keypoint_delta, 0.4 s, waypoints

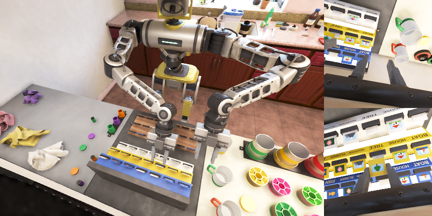R -32 592 227, -17 84 -51, 95 0 -32, 38. L 138 528 208, -16 87 -47, 95 0 -32, 46. Base. Camera 714, -2 76 65, 100 3 0

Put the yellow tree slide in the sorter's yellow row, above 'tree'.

R502506484502499500493500503 L501500500501500501501500501 B499500500
